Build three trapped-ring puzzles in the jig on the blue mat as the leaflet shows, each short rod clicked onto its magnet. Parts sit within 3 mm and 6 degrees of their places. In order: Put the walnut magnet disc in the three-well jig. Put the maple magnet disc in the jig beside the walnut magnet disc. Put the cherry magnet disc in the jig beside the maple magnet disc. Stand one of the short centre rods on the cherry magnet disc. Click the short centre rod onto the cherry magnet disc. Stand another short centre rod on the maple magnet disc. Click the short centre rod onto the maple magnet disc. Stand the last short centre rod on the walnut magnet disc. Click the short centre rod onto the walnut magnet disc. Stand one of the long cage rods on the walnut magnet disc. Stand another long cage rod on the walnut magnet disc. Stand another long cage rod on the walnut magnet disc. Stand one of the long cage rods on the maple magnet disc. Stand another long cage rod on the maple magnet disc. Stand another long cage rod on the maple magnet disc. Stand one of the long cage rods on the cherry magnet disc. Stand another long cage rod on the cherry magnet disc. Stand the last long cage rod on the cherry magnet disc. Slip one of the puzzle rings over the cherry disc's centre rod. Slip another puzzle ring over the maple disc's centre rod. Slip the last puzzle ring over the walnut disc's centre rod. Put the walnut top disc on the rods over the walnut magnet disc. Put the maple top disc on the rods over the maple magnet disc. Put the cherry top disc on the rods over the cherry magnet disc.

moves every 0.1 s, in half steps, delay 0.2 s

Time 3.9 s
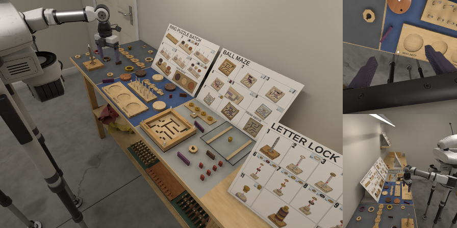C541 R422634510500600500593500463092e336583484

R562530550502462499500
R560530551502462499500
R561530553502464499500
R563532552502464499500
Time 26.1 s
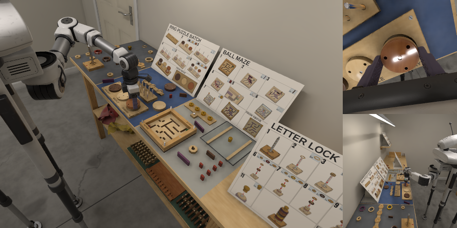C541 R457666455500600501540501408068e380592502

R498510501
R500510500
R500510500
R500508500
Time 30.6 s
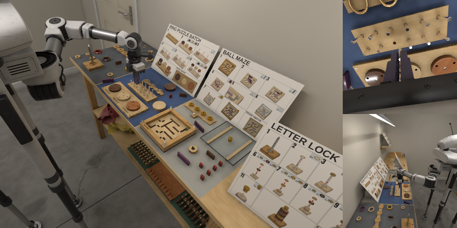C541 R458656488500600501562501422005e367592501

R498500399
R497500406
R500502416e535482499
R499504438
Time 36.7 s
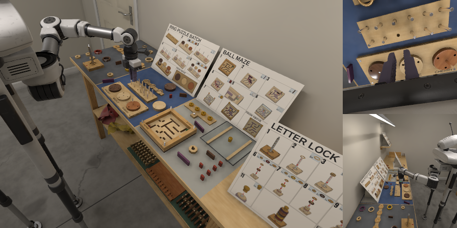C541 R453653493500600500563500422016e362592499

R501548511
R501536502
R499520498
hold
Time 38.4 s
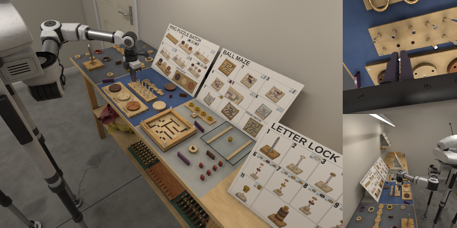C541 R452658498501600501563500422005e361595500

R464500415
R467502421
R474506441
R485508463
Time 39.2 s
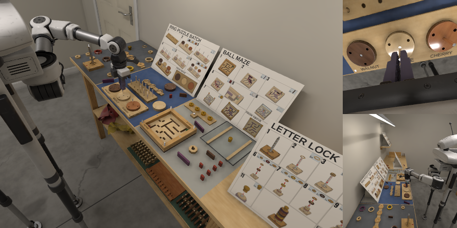C541 R442657475500600500563500422005e353590496

R500502500
R500506500
R500510500
R500510500
R500510500
R498510501
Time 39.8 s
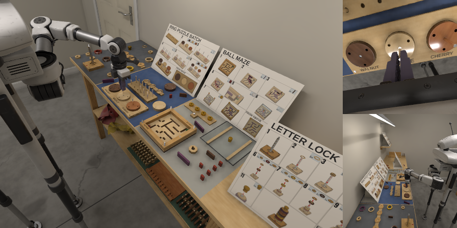C541 R442658475500600500563500422005e353591496

R498508501
hold
hold
R500502500501502502510
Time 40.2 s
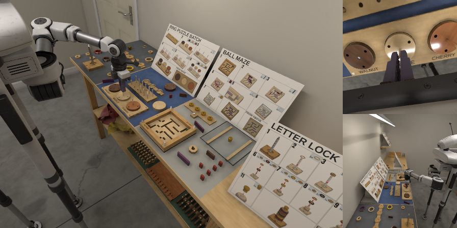C541 R441660475501600500563500422005e353592496

R500502500500502500509
R500502500500500500500
hold
R500490500
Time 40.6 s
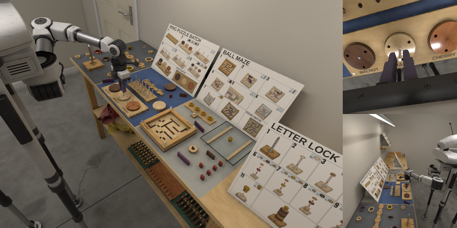C541 R441660475501600500562500422015e353592496

R500476500
R498472501
R497482499
hold
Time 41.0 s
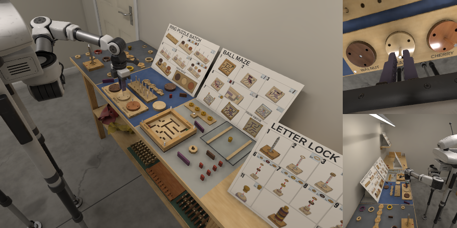C541 R441656475500600501562500422014e353590496

hold
R500500500500500500486
hold
hold
hold
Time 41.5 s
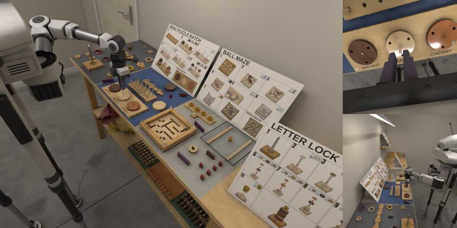C541 R441655475500600501562500422014e353590496

hold
hold
R500502500
R500510500
R502518499
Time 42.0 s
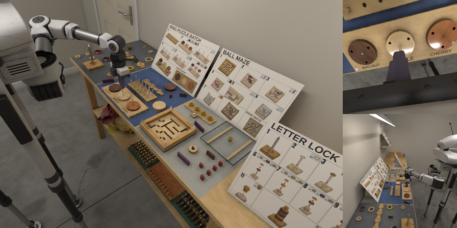C541 R441655475500600501562500422000e353590496

R502520499
R500520500
hold
R500520500
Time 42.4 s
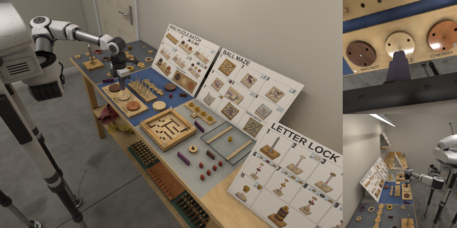C541 R441658475501600501562500422000e353591496

R500520500
hold
R500518500
R500508500
R500494504498500501516
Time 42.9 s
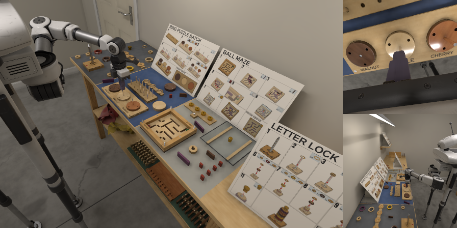C541 R441658475501600501562500422000e353591496

R504478522
R508464545
R514474575
R519492600
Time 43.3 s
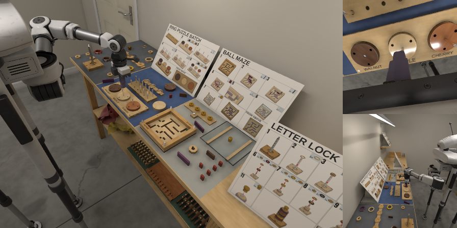C541 R442654478500600500562500422000e352590496

R519506610
R519518604
R514538575
R508556540
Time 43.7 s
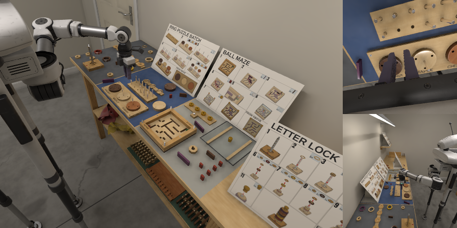C541 R446653499500600500562500422016e354592497

R503554516
R501540506
R500522500
hold
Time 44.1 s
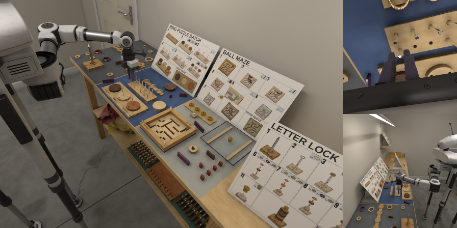C541 R448663507500600500562500422016e357598499

hold
hold
R500500500500500500484
hold
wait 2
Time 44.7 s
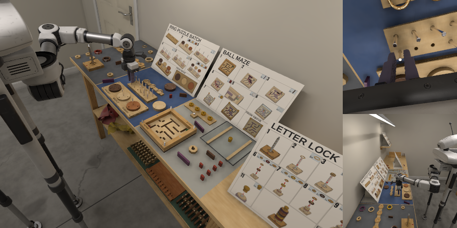C541 R448665507500600500562500422016e357599499

hold
hold
R500492500
R500476500
R492462497
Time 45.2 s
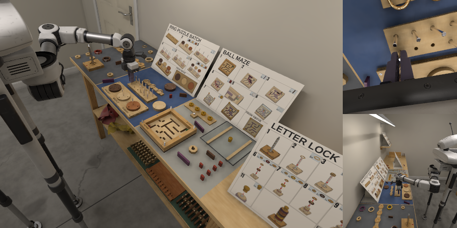C541 R448665507500600500562500422005e357599499

R480456490
R460464477
R440482462
R428494457
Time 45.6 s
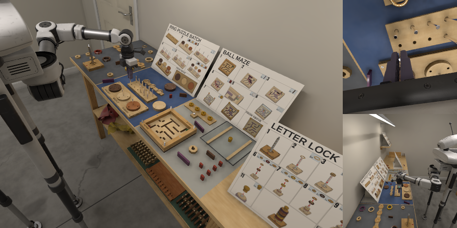C541 R446658506501600500562500422005e355596498

R429500458
R444504467
R462508476
R481506487
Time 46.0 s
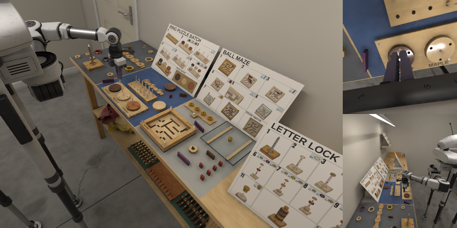C541 R432656498501600501562500422005e340594491

R491504495
hold
hold
hold
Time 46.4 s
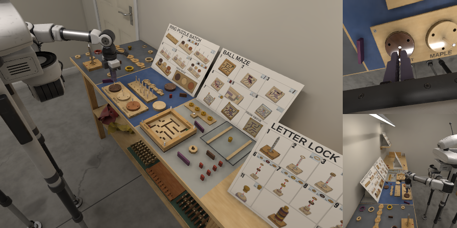C541 R426657495500600500562500422005e335595488

R501502502
R501506502
R500508500
R500510500
R500510500
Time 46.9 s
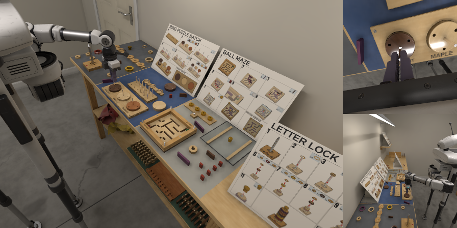C541 R426658495500600500562500422005e335595488

R500510500
R500508500
hold
hold
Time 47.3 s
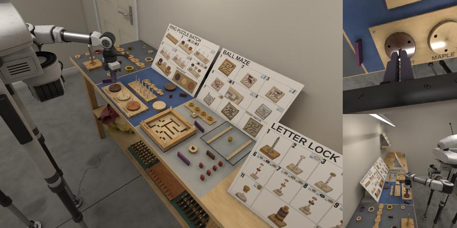C541 R426660495500600500562500422005e335596488

R500500500501500502510
R500500500501500502509
hold
hold
R500492500
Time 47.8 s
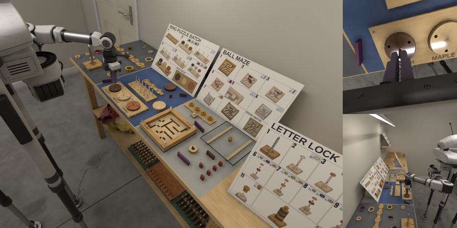C541 R426660495500600501562501422012e336596488

R499478498
R497474499
R497482499
R500492500
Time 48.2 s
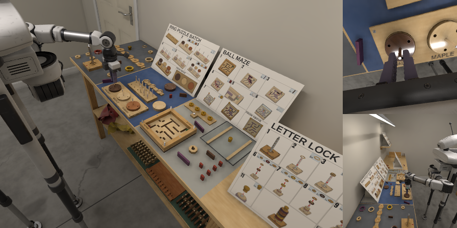C541 R426658495500600501562501422014e335595488

hold
hold
R500500500500500500486
hold
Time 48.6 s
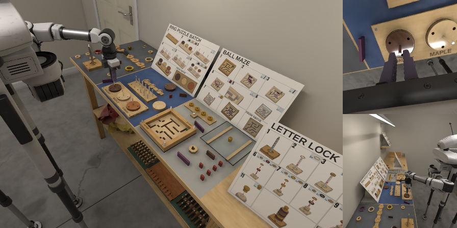C541 R426655495500600501562501422014e335594488

hold
hold
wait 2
R500506500
R500514500
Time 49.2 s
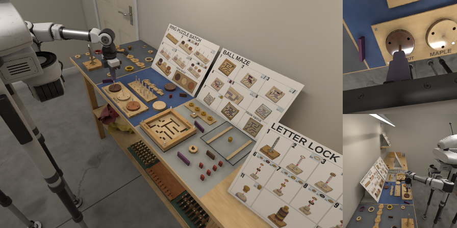C541 R426655495500600501562501422000e335594488

R502520499
R500520500
R500522500
hold
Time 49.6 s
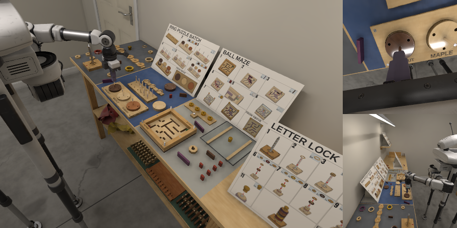C541 R426657495500600501562501422000e335595488

hold
R500506500
R502494504500500500516
R517476512
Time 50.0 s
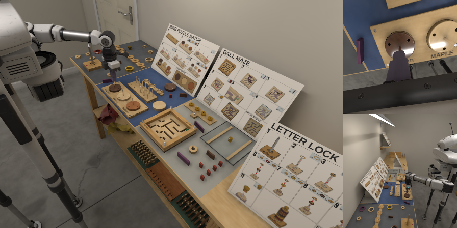C541 R426658495500600501562501422000e335595488

R538464524
R564474541e566480533
R583492553
R593500560
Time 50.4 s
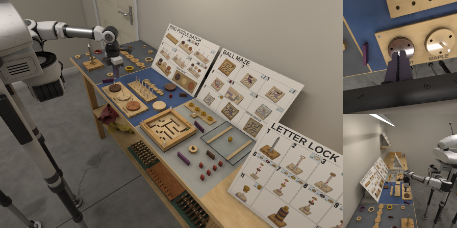C541 R432652498500600501562501422009e339593490

R589504557500500500500
R567522543
R542540529
R520546515
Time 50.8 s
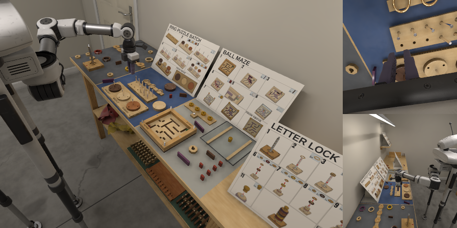C541 R452654511499600500562501422016e362593499

R506542504
R498524501
R498508501
hold
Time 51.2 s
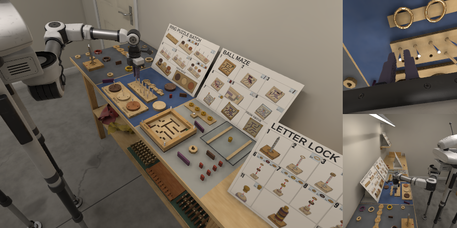C541 R454662512499600501562501422016e364597501

hold
R500500500500500500484
hold
hold
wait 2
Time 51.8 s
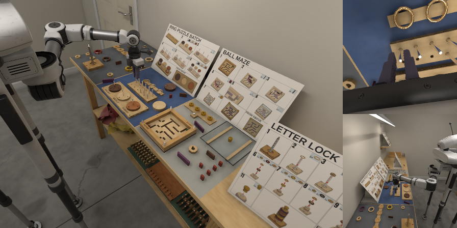C541 R454662513500600501562501422013e364597501

hold
R500492500
R500478500
R497454499
R493428494
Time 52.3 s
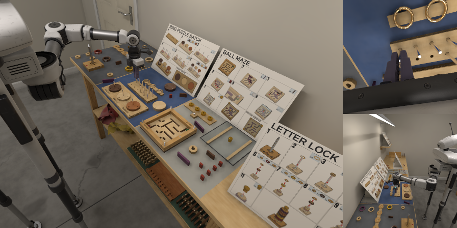C541 R454662513500600501562501422005e364597501

R474422483
R448438465
R426462451
R415484443
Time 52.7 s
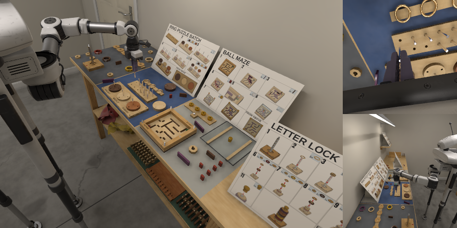C541 R452648511500600501562501422005e361591499

R412498440
R411502438
R423512446e420506454
R443532459e442516466
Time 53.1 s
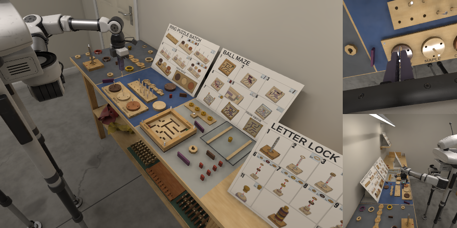C541 R435643500500600501562501422005e344588491

R466546476e465520481
R485550492e482522495
R496536497e492516502
R499516498e499510503
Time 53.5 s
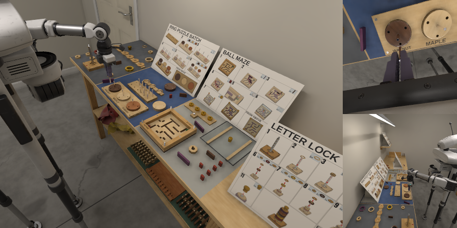C541 R422649491500600501562501422005e331591484

R500504500e500500500
hold
hold
R502502499499500498500
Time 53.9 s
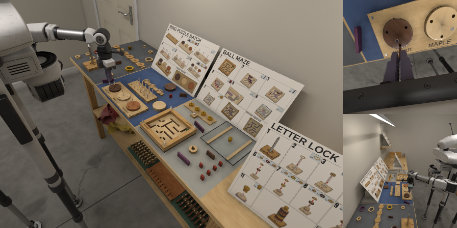C541 R421654491500600501562501422005e330593484

R502506499
R500510500
R501512502
R501512502
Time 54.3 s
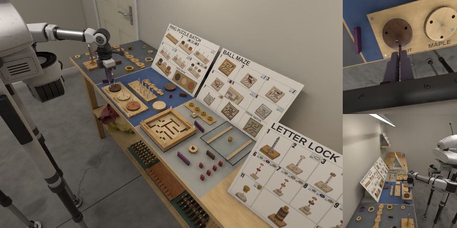C541 R421655491500600500562500422005e330593484

R500512500
R499512498
R500512500
R501512502
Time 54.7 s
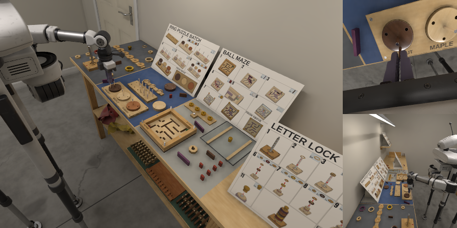C541 R421657491500600500562500422005e330595484

hold
hold
R500502500500500500510
R500502500500500500509
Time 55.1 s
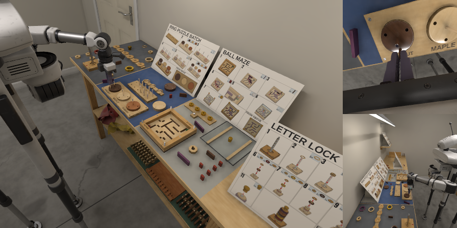C541 R421659491500600500562500422005e330596485

hold
hold
R500496500
R500482500
R505468502
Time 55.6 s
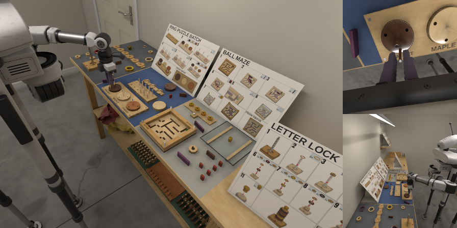C541 R421659491500600500562500422014e330596485

R520460508
R541464516
R566478526500500500503
R585494535
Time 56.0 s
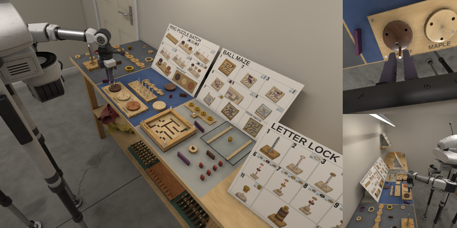C541 R423653492500600500562500422014e332593485

R596500538
R599502539
R596504538
R588512536
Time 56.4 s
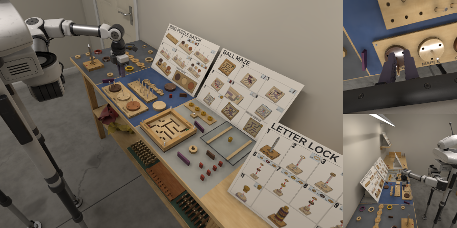C541 R440651498500600500562500422017e349591494

R561532526
R534548515
R513550505
R505542502
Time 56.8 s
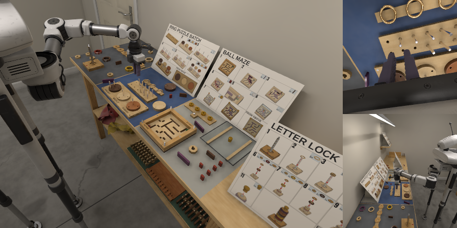C541 R458654505500600500562500422017e367593501

R500522500
hold
R500500500
hold
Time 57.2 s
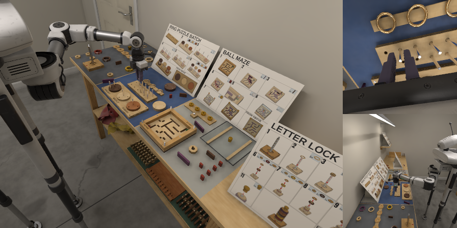C541 R460662506500600500562500422017e369597502

R500500500500500500483
hold
hold
hold
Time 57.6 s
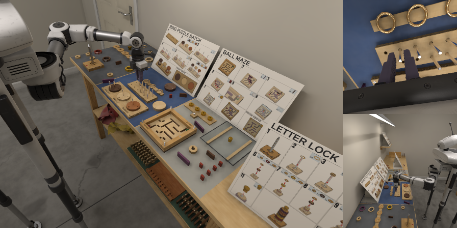C541 R460662506500600500562500422017e369597502

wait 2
R500498500
R500484500
R496468497
R480460490
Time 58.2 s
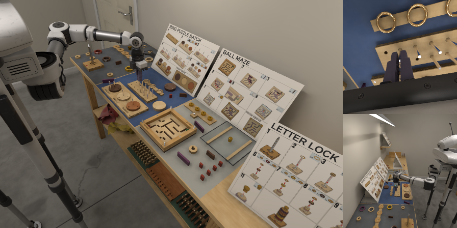C541 R460662506500600501562500422005e368597502

R460462481
R434476467
R416492458
R412500455
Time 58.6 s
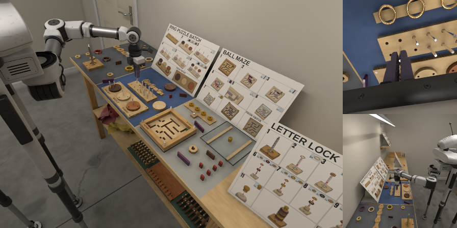C541 R455655504500600501562500422005e364593500

R420502458e421492465
R441502468
R461502479
R480502490
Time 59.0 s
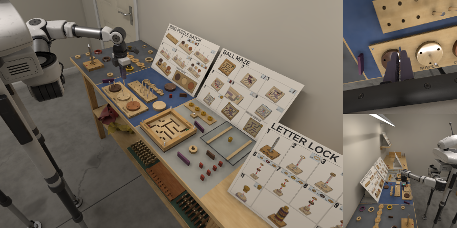C541 R437654495501600501562500422005e346592493

hold
hold
hold
R501504502
